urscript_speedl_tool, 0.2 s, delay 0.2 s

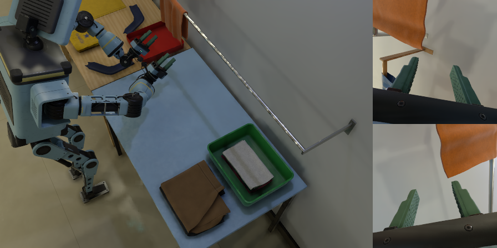R -94 1460 1375, 72 -54 43, -47 -84 -27, 54. L -198 1464 1553, 74 -53 42, 45 85 28, 52. Base. Camera 1730, 0 84 55, 100 1 0

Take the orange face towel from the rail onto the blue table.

speedl(in_tool([0.000, 0.000, 0.002, -0.01, 0.01, -0.01]), a=5) # right
rq_move(135) # right
speedl(in_tool([0.000, 0.002, 0.002, 0.00, 0.00, 0.00]), a=5) # left
rq_move(133) # left
set_base([0.000, 0.000, 0.00])
